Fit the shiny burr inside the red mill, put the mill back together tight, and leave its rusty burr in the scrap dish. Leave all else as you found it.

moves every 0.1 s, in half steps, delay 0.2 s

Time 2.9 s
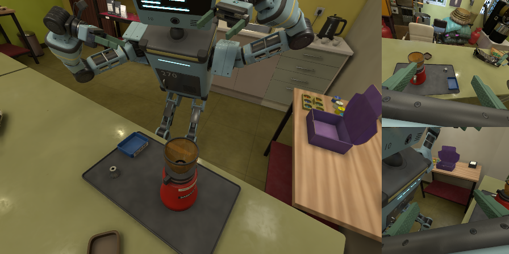C542 R432564434595532499508476403110e363612470 L516537405435542437430497571110e617547462

hold
B500501499
B501504498
B502508495
B503512493
B505516490
B506519488
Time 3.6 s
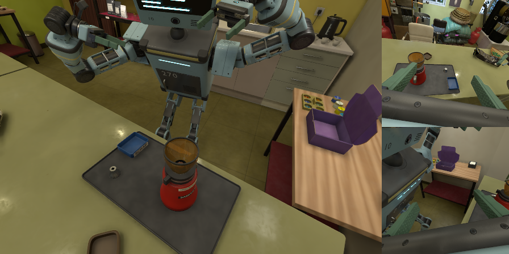C542 R433564433595532498506476403110e365612471 L517537403434542438431498572110e619547458

B506523486
B507526485
B508528483
B509531481
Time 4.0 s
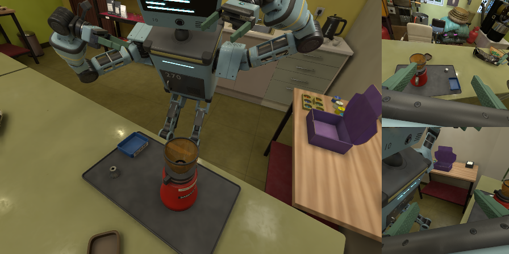C542 R438564431595532495503476403110e372612470 L520537398432542440433498575110e625547448

B510533480
B510535479
B511537478
B511538477
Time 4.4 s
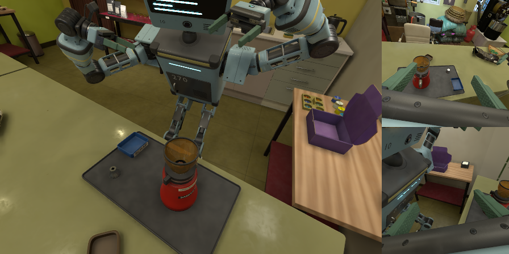C542 R445564426594532489497476403110e382612470 L525537388428542444438498578110e633547432

B511538476
B511538476
B511538476
B511538477
